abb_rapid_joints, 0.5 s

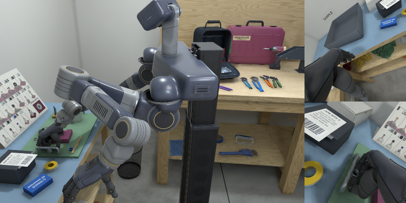R joints 27 54 -77 89 26 -73 65, 565 -45 15, 2 19 -98, 100 -9 0, 9, tips 17 29 106, 18 63 107, 7 43 72, -10 40 64, -21 39 57. L joints -1 110 84 125 -79 -104 -122, 296 407 182, 0 0 -100, -100 0 0, 96, tips 15 12 123, 21 -106 124, 4 -106 125, -13 -107 122, -28 -104 102. Torso joints 559. Base. Camera 180 924 699, -8 -90 -42, -100 9 1
T_ROB_R: MoveAbsJ [27.1,54.4,-76.6,89.1,26.1,-72.9,64.6], vmax, fine, tool0;
T_ROB_R: g_MoveTo 8.7;
T_ROB_R: Set_thumb [17.3,29.3,105.6];
T_ROB_R: Set_index [17.8,62.6,107.4];
T_ROB_R: Set_middle [6.7,43.4,71.6];
T_ROB_R: Set_ring [-9.6,40.4,63.6];
T_ROB_R: Set_little [-21.2,39.0,57.0];
T_ROB_L: MoveAbsJ [-0.8,110.1,83.6,125.0,-79.2,-104.3,-122.0], vmax, fine, tool0;
T_ROB_L: g_MoveTo 96.0;
T_ROB_L: Set_thumb [15.1,12.0,123.1];
T_ROB_L: Set_index [21.1,-105.7,124.2];
T_ROB_L: Set_middle [4.0,-106.2,125.3];
T_ROB_L: Set_ring [-12.5,-106.9,121.5];
T_ROB_L: Set_little [-28.1,-104.4,102.2];
Set_torso [559.0];
Set_base [0.0,0.0,0.0];

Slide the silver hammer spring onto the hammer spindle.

T_ROB_R: MoveAbsJ [27.5,55.5,-76.9,89.7,27.2,-73.4,64.9], vmax, fine, tool0;
T_ROB_R: g_MoveTo 4.5;
T_ROB_R: Set_thumb [18.3,31.3,105.0];
T_ROB_R: Set_index [18.8,57.6,106.4];
T_ROB_R: Set_middle [6.7,43.5,65.9];
T_ROB_R: Set_ring [-9.5,40.3,58.3];
T_ROB_R: Set_little [-20.7,39.6,53.1];
T_ROB_L: MoveAbsJ [-0.7,110.1,83.7,125.0,-79.1,-104.3,-122.1], vmax, fine, tool0;
